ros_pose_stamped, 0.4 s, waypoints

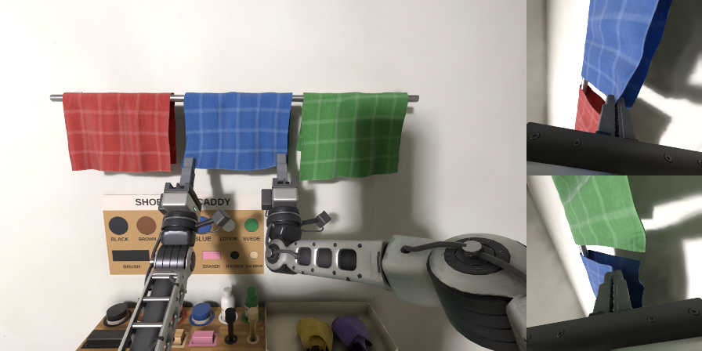R 698 -76 1244, 61 -3 79, 79 -4 -62, 2. L 702 128 1236, 62 -2 78, 78 -4 -62, 2. Base. Head -3 10. Camera 133 -5 1308, 98 -5 -17, -5 -100 0
right_pose: {position: {x: 0.6979, y: -0.0761, z: 1.2435}, orientation: {x: -0.225, y: 0.235, z: -0.686, w: 0.651}}
right_gripper: {position: 0.0020}
left_pose: {position: {x: 0.7021, y: 0.1280, z: 1.2356}, orientation: {x: -0.228, y: 0.236, z: -0.683, w: 0.652}}
left_gripper: {position: 0.0019}
base: {forward: 0.0000, left: 0.0000, turn_left: 0.000}
head: {pan: -0.054, tilt: 0.173}

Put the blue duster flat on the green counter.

right_pose: {position: {x: 0.6775, y: -0.0759, z: 1.2479}, orientation: {x: -0.255, y: 0.267, z: -0.674, w: 0.640}}
right_gripper: {position: 0.0030}
left_pose: {position: {x: 0.6837, y: 0.1305, z: 1.2417}, orientation: {x: -0.248, y: 0.275, z: -0.688, w: 0.624}}
left_gripper: {position: 0.0029}
base: {forward: 0.0000, left: 0.0002, turn_left: 0.001}
head: {pan: -0.054, tilt: 0.176}
